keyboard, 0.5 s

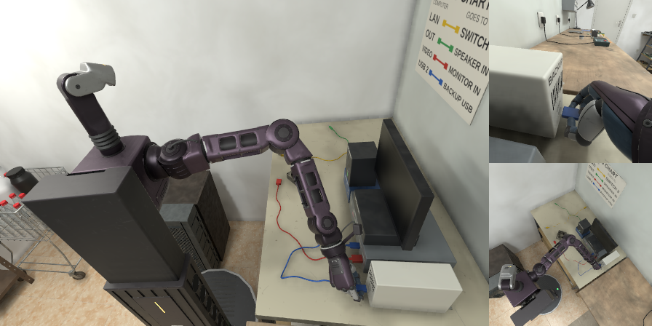R 183 724 306, 56 81 -17, -33 3 -94, 4, tips 8 27 90, 15 49 93, 5 38 53, -8 37 47, -19 35 42. Base. Camera 1632, -11 62 78, 98 18 0

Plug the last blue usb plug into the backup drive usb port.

> d7 s1 k2 q2 j1 x4 index 1 -1 0
